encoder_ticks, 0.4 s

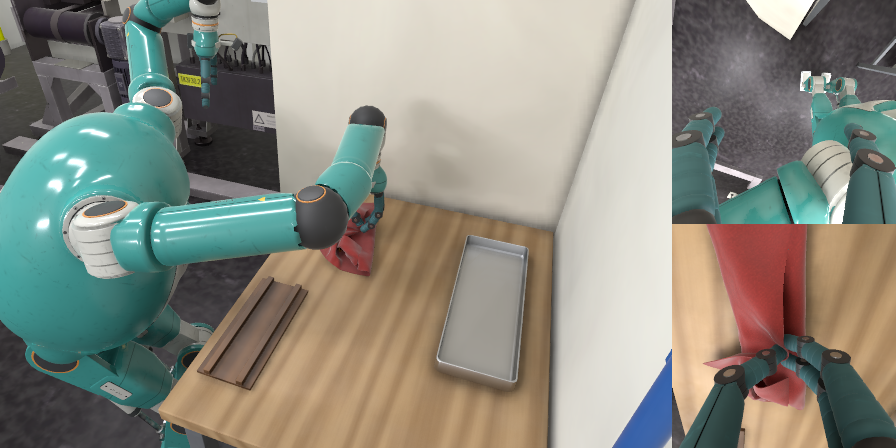R joints 122 43 -77 87 -80 92 -93, 528 -28 923, 1 0 -100, 96 -29 1, 0, tips 0 -5 146, 12 4 147, -12 3 148. L joints 104 128 -28 133 -30 113 -38, 197 328 1099, -11 -1 -99, 0 -100 1, 126, tips 0 75 145, 12 -74 147, -12 -74 147. Torso joints 383. Base. Camera 340 -891 1583, 12 79 -60, 99 -14 1
3431,2542,1173,3036,1136,3089,989,0,0,-5,146,12,4,147,-12,3,148,3228,3505,1730,3565,1708,3333,1612,126,0,75,145,12,-74,147,-12,-74,147,383,0,0,2048

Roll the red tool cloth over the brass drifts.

3428,2533,1171,2977,1129,3094,938,0,0,20,131,12,-17,136,-12,-19,135,3228,3505,1730,3565,1708,3333,1613,126,0,75,145,12,-74,147,-12,-74,147,383,0,0,2048
